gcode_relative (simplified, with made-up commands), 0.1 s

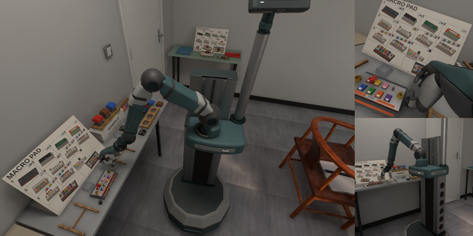R 255 -532 809, 38 -10 -92, -16 -99 4, 12, tips 18 28 106, 17 66 108, 6 43 74. Base. Camera 786 -43 1691, -75 -12 -65, -17 99 1

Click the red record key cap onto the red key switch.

G91 G1 X19.9 Y-0.6 Z0.6 A0.5 B-1.4 C0.3 S12.1
